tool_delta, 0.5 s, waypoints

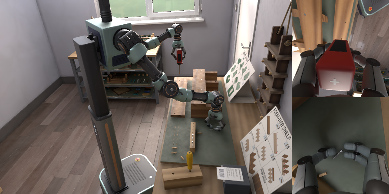R 349 970 1166, 0 100 0, 81 0 -58, 16, tips 0 -17 129, 12 16 131, -12 15 130. L 202 694 1757, 5 100 -2, -99 5 10, 35, tips 0 25 144, 12 -28 147, -12 -27 147. Base. Camera 1784, -5 51 86, 100 10 0

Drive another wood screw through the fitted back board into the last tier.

R499500501500500500484t500508500i500491500m500491500 L500500499500500500485t500467484i500528490m500529488 B500500500
